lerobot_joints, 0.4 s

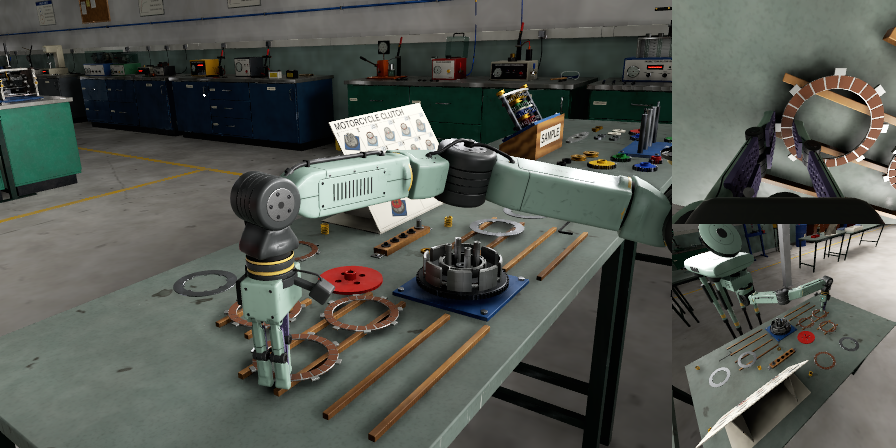R joints -3 102 -93 61 102 -92 58, 765 361 27, 0 1 -100, 10 -100 -1, 22. Torso joints 608. Base. Camera 397 964 468, 39 -87 -31, -92 -40 -4
{"j1.pos": -2.6, "j2.pos": 101.7, "j3.pos": -93.1, "j4.pos": 61.4, "j5.pos": 102.1, "j6.pos": -92.5, "j7.pos": 58.4, "grip.pos": 18, "t1.pos": 607.9, "forward.pos": 0.0, "left.pos": 0.0, "turn_left.pos": 0.0}

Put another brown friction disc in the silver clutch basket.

{"j1.pos": 6.5, "j2.pos": 105.7, "j3.pos": -90.8, "j4.pos": 73.6, "j5.pos": 105.3, "j6.pos": -93.4, "j7.pos": 64.7, "grip.pos": 10, "t1.pos": 608.7, "forward.pos": -0.2, "left.pos": -0.1, "turn_left.pos": 0.0}
